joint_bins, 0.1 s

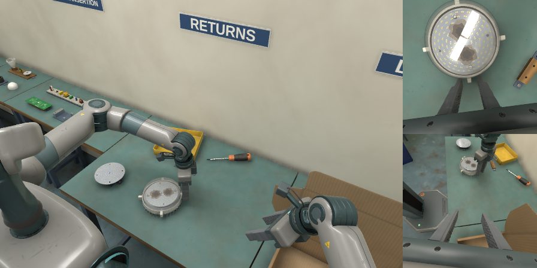R joints 114 90 -96 127 -58 75 -36, 419 -347 266, 15 56 -82, 97 -26 0, 60. L joints 85 17 -96 100 -96 84 -150, 562 6 36, 0 1 -100, 80 60 0, 38. Torso joints 664. Base. Camera -49 -470 968, 65 42 -63, 54 -84 -1

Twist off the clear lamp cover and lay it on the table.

128 128 128 128 128 128 128 120 128 128 129 127 129 128 126 0 128 128 128 128
